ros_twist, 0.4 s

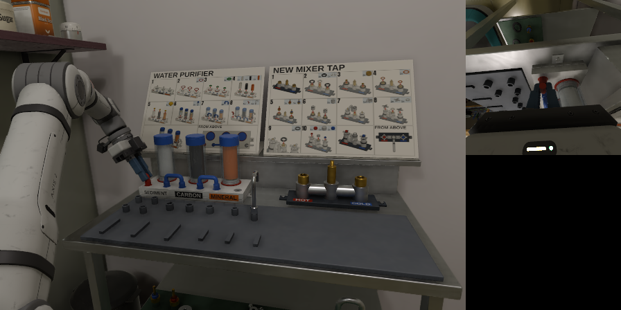R 646 214 60, 4 -50 -87, 100 7 0, 12. Camera -92 -338 343, 91 33 -25, 33 -94 -4

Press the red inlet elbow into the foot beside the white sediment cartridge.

twist: {linear: {x: 0.000, y: 0.000, z: -0.005}, angular: {x: -0.01, y: 0.00, z: 0.00}}
gripper: {position: 0.027}
